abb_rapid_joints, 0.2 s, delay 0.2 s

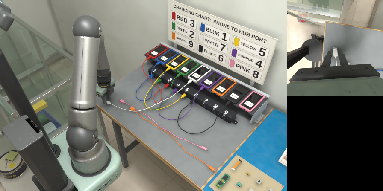R joints -31 32 12 127 -6 20 -57, 332 286 848, -3 8 -100, 97 24 -1, 24. Torso joints 534. Base. Camera -172 -628 1879, 45 54 -71, 72 -69 -7
MoveAbsJ [-31.1,31.9,12.4,126.6,-5.5,20.4,-57.4], vmax, fine, tool0;
g_MoveTo 24.3;
Set_torso [534.2];
Set_base [0.0,0.0,0.0];

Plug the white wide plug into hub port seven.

MoveAbsJ [-30.8,33.8,12.0,126.6,-6.1,18.6,-57.8], vmax, fine, tool0;
